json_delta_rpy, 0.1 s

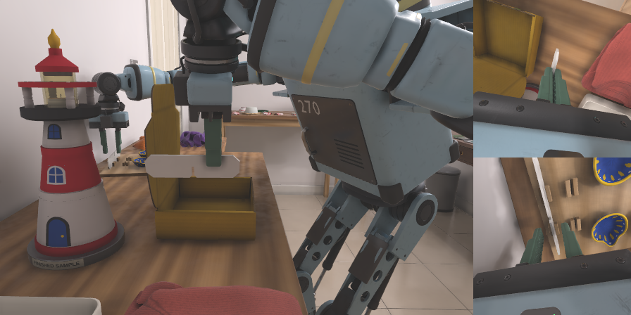R 630 -381 60, 0 0 -100, -97 23 0, 30. L 496 283 184, -9 -25 -96, 34 90 -27, 2. Base. Camera 624 684 287, -36 -90 -25, -93 37 1

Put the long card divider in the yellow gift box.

{"right": {"position": {"x": -0.3, "y": -0.7, "z": -7.0}, "grip": 0.24}, "left": {"grip": 0.00}}
